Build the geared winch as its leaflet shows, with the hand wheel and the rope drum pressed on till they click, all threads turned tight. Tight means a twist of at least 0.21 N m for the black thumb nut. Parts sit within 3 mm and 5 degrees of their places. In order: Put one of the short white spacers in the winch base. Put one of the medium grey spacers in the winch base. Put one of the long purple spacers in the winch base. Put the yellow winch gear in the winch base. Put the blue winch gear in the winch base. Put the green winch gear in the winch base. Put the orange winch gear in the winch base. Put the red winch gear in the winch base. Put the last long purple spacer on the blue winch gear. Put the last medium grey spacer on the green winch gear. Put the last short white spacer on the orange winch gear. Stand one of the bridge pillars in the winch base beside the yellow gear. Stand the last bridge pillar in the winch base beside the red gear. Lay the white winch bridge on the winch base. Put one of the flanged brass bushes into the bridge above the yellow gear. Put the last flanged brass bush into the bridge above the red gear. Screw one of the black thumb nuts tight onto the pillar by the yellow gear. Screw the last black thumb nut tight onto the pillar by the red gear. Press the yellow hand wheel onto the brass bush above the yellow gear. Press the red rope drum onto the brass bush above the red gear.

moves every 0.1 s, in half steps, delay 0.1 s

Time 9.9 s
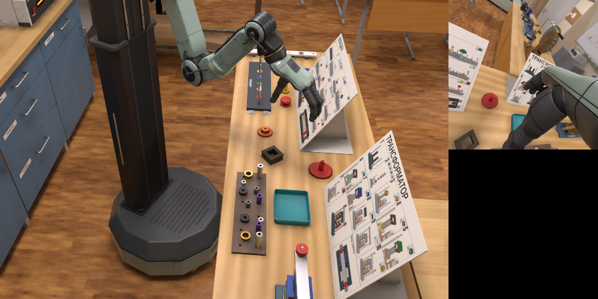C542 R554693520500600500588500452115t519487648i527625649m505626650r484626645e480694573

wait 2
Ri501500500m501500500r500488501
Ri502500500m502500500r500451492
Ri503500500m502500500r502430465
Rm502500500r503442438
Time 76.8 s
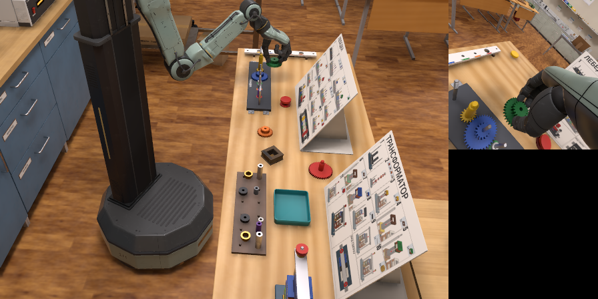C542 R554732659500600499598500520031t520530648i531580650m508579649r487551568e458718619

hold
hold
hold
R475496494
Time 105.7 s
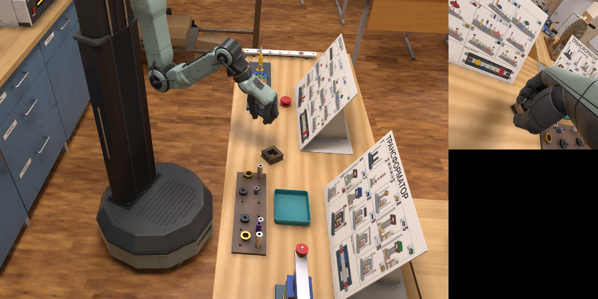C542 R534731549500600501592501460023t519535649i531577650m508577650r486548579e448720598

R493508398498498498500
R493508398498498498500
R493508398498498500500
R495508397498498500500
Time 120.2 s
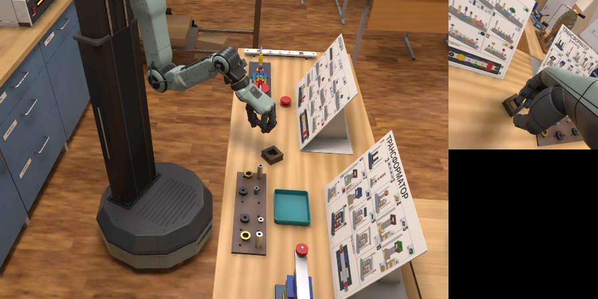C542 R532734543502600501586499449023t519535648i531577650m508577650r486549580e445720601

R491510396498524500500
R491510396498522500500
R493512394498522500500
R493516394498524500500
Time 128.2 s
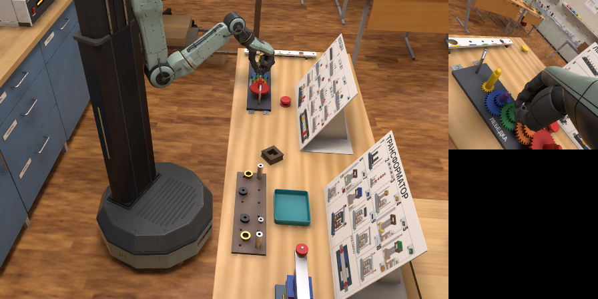C542 R540743654502600499596498528005t520543648i531565650m508568650r486551568e439721610

R500510500t500503499i500499499m500498499
R500506500t500499500i500501500m500501500
hold
Ri500501500m500501500
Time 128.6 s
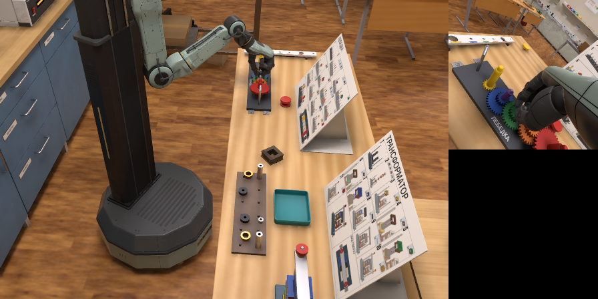C542 R540745654502600499596498528007t520541648i531566650m508569650r486551568e438721610

Rt500499500i500501500m500501500
Rt500497500i500504500m500503500
Rt500493500i500509500m500507500r500499503
Rt500495500i500509500r500498507
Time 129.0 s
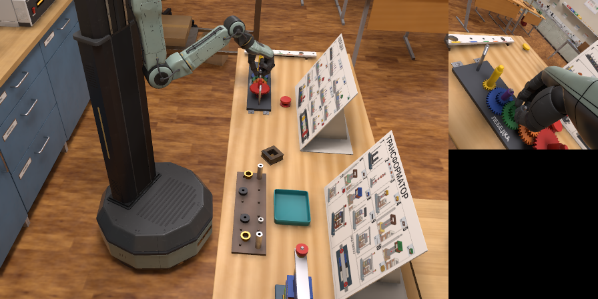C542 R540745654503600499596498528012t519539648i531569650m508572650r486551568e438721610

Rt500498500m500503500r501497508
R500494498r500498507
R499464496r500499505
R500430490500502500500m500501500r500500503
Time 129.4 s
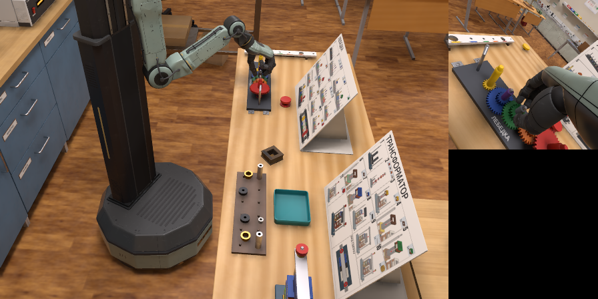C542 R540744653502600499596498528022t519536648i531576650m508576650r487548577e439721610

R498420466500506500500t500499500
R498426438500508500500i499501500
R496446414500510502500r500500501
R496468399500512502500
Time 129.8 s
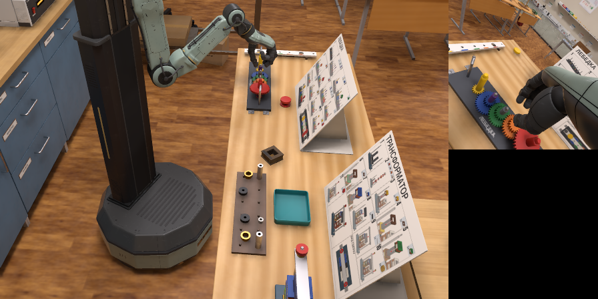C542 R540728644503600499597497524023t519535648i531577650m508577650r487548579e443721611

R494486391498514502500
R494498391498514502500
R494506391498514500500
R494508390498512500500
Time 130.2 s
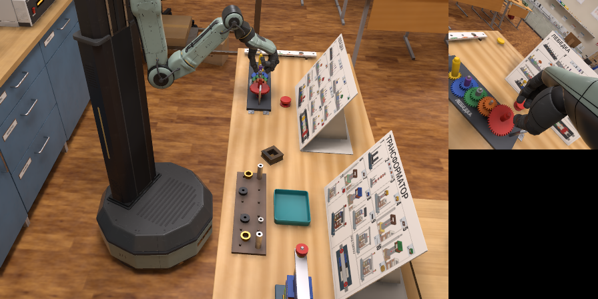C542 R538725621502600500599498515024t519535648i530577650m508577650r487548580e439721609

R494510390498512500500
R494512390498514500500
R494510391498514502500
R494510391498514502500
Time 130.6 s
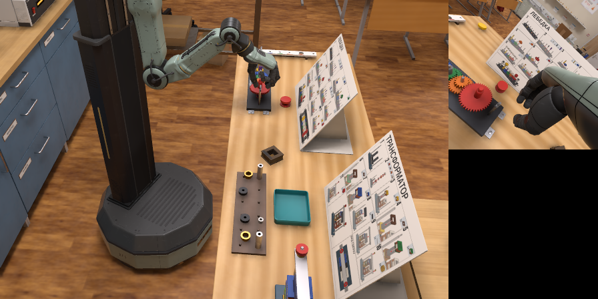C542 R537727599502600500600498506024t519535648i530577650m508577650r487548580e438721608

R494510391498514500500
R494510391498512500500
R494510391498512500500
R494510391498514500500
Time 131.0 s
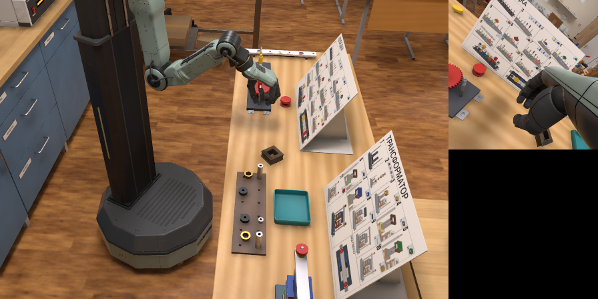C542 R536730573501600500600499496024t519535648i530577650m508577650r487548580e443721604

R494510391498514500500
R494510391498512500500
R494510391498512502500
R494510391498514502500
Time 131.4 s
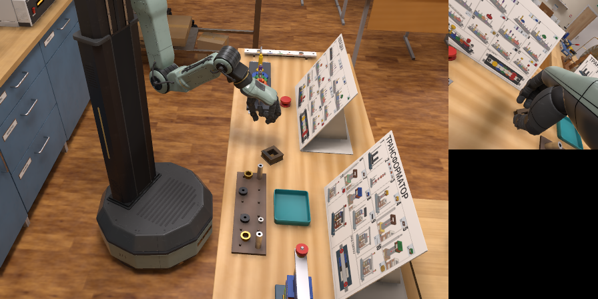C542 R535732549501600500599499486024t519535648i530577650m508577650r487548580e449719595

R494510391498514500500
R494510391498514500500
R494510391498512500500
R494510391498512500500
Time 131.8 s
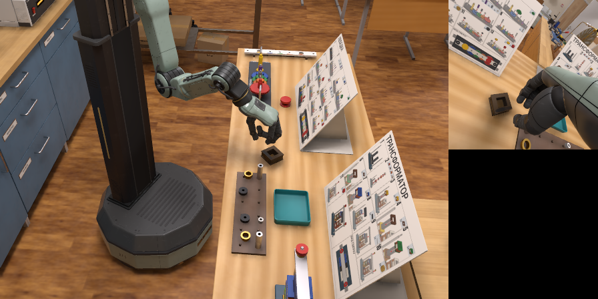C542 R533734525501600500597499476024t519535648i530577650m508577650r487548580e455716584

R494508391498514500500
R495508393498514500500
R495510393498512500500
R494512391498512500500
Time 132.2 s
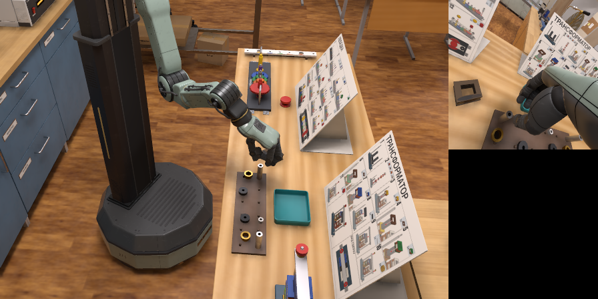C542 R532736504500600501595500468024t519535648i530577650m508577650r487548580e458712574

R494512391498514500500
R495514393498514500500
R495520395496514501500
R496528403496512499500
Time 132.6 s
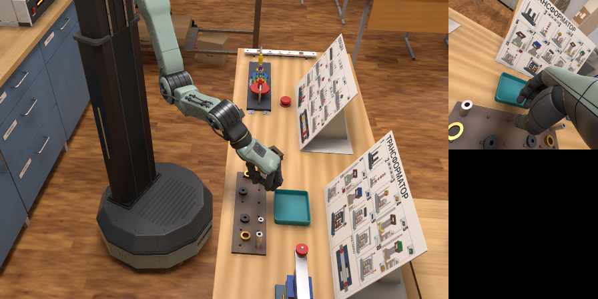C542 R531739480500600501592501460024t519535648i530577650m508577650r487548580e462705560

R498536425498510498500
R498538452498508500500
R498524478
R501508496
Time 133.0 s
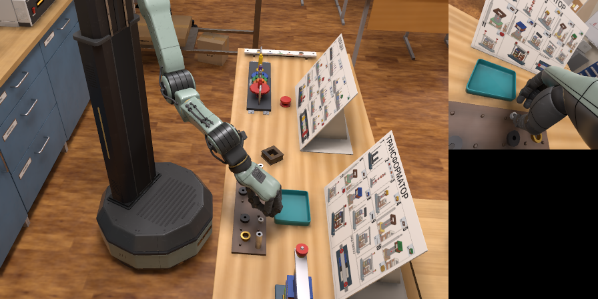C542 R530746463500600501588501453024t519535648i530577650m508577650r487548580e464697549

hold
hold
hold
hold
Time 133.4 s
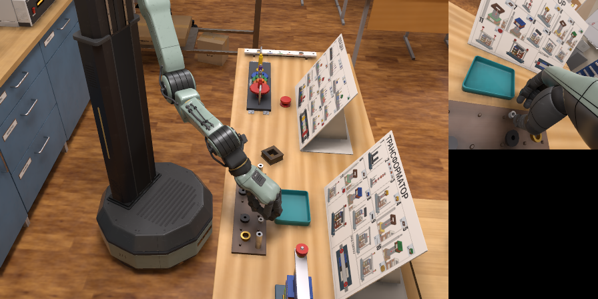C542 R530747462500600500588500452024t519535648i530577650m508577650r487548580e464697549

R500514500
R500528500
R500534500
R500530500t500501500i500499500m500498500
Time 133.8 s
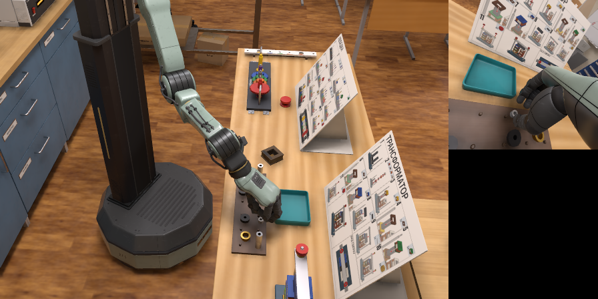C542 R530751462500600500588500453024t519535648i530577650m508577650r487548580e464697550

R500526500t500504500i500496500m500495500
R498518500
R500510500t500504500i500496500m500495500
Rt500503500i500496500m500495500
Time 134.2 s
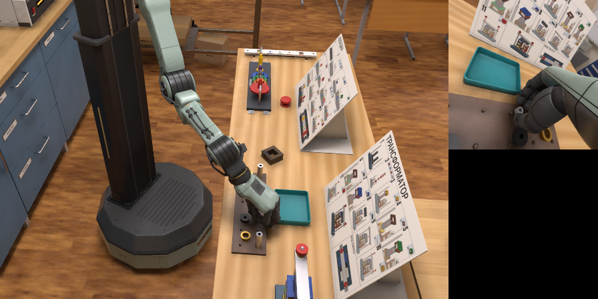C542 R530756462500600500588500452016t520538648i530574650m508573650r487548580e464697550

R500500502t500503500i500496500m500495500
Rt500503500i500496500m500495500
Rt500503500i500496500m500495500
R500500500t500499500i500498500m500495500
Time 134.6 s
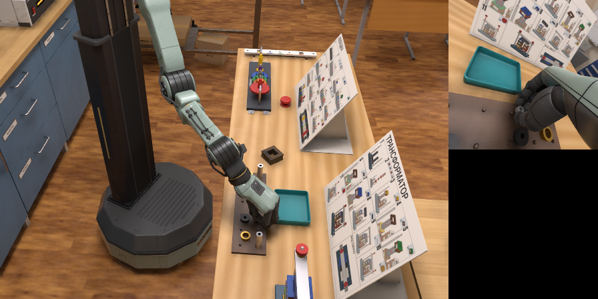C542 R530756462500600500588500452009t519541649i530569650m508567650r487548580e464698550

Rt500504499i500499499m500499499r500500499
Rt501510497i499497498m500498497r500500497
R500494502m500498498r500500496
R500466510500498500500t501508498r500500496
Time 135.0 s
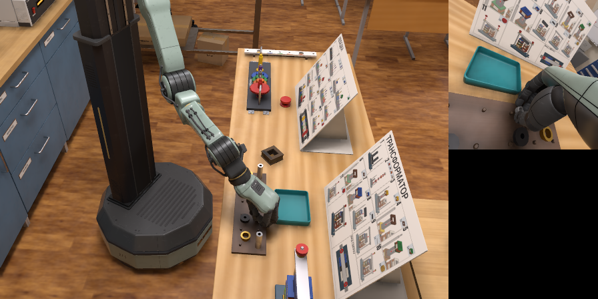C542 R530756462500600500588500452006t520542648i530569649m508566649r487548578e464698550

R502438522500496500500i500496499m499496499r500500496
R502434550500492500500t501508498m499495498r500500497
R505444580500488500500t501509498i499495499r500501497
R506460598502484500500t501510497i498494498m500495498r500501497
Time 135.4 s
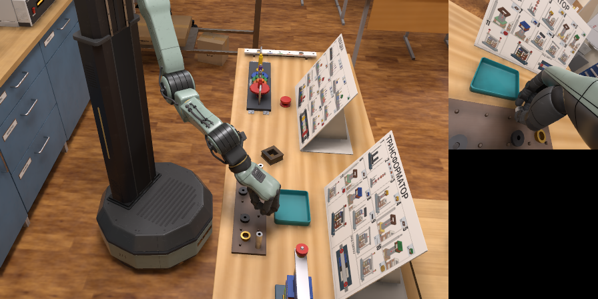C542 R530744470500600499590500456005t520543648i531569650m508565649r487548573e462703557

R507470604502484500500i498493498m500496498r500501497
R507480604502484502500t501511496i499492497r500501497
R507486606502484502500t501510497
R505490607502486500500
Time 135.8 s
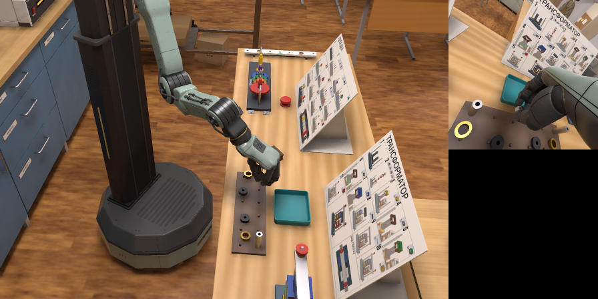C542 R531739490500600499594499466004t520544648i531569650m508564649r487550570e460709567

R506490609502486500500i498492497r500502499
R508490608504484501500
R508490608504484501500
R507492606502484502500
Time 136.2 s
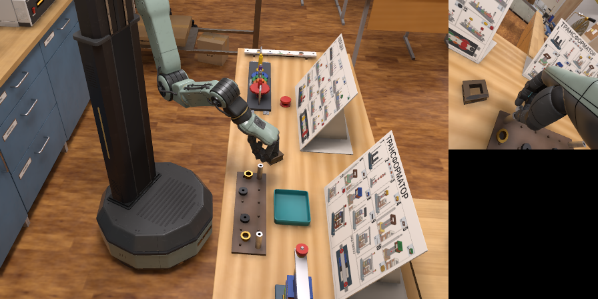C542 R533736517500600499597499478002t519545648i532569650m508562648r487552568e455716583

R505492607502484500500t502510497i498491497m500499500
R506490609502486500500
R506490609502486500500
R505490607502484502500
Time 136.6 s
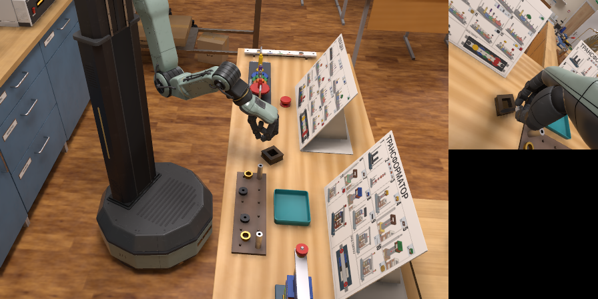C542 R534734537500600499599500487002t519545648i532569650m507563648r487552568e451718592

R507490606502484502500
R508490608502484500500
R506492609502486500500
R505490607502486500500
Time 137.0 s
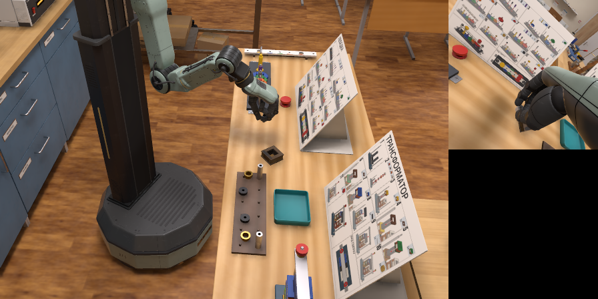C542 R535732561500600499600500499002t519545648i532569650m507563649r487552568e446720600

R505490607504484499500
R507490606504484499500
R508490608502484500500
R507490606502486500500
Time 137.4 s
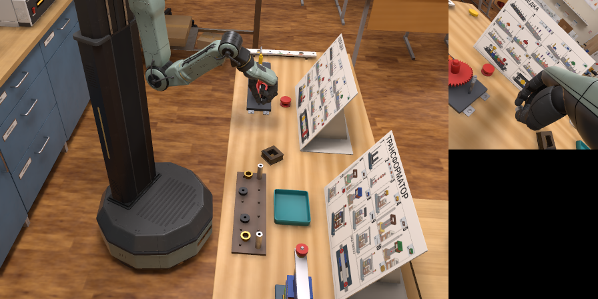C542 R536729587500600499599500511002t519545648i532569650m507563649r487552568e441721606

R506490609502486500500t503509497i497490497
R505492607502484500500
R507492606502484500500m501500500
R507496606502486500500
